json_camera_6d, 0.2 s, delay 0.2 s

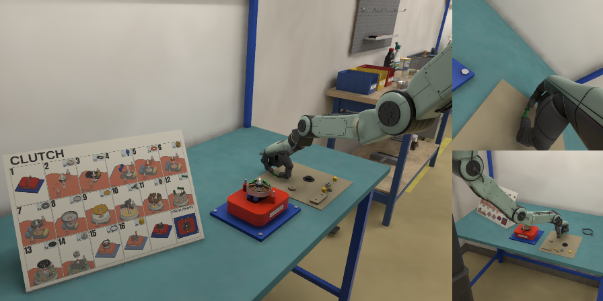R 187 90 1278, 6 86 50, -68 -33 65, 14, tips 23 32 129, 23 78 131, 8 52 82, -13 48 73. Base. Camera 587, 3 -92 -39
{"arm": {"position": [0.187, 0.090, 1.278], "rotation": [-0.728, 0.382, -0.569, -0.683, -0.329, 0.653], "gripper": 0.014, "thumb": [0.023, 0.032, 0.129], "index": [0.023, 0.078, 0.131], "middle": [0.008, 0.052, 0.082], "ring": [-0.013, 0.048, 0.073]}, "base": [0.000, 0.000, 0.000]}

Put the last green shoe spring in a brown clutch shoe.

{"arm": {"position": [0.186, 0.074, 1.271], "rotation": [-0.728, 0.382, -0.569, -0.682, -0.328, 0.653], "gripper": 0.000, "thumb": [0.023, 0.039, 0.126], "index": [0.024, 0.069, 0.128], "middle": [0.008, 0.052, 0.077], "ring": [-0.013, 0.050, 0.069]}, "base": [0.000, 0.000, 0.000]}
